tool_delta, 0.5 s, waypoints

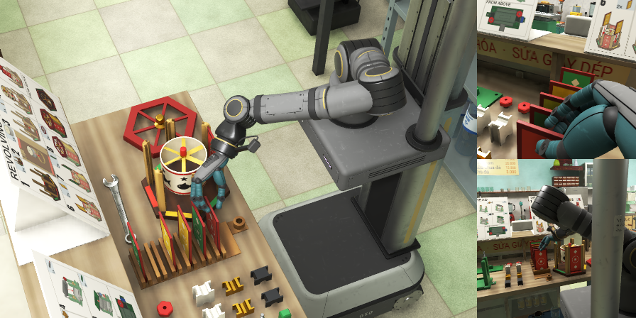R -39 1354 945, 17 77 -62, -93 -9 -36, 15, tips 12 25 104, 17 53 105, 3 53 105. Base. Camera 1507, 1 78 62, 100 -1 0

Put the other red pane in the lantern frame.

R500500508500500500493t500504500i500495500m500494500 B500500500
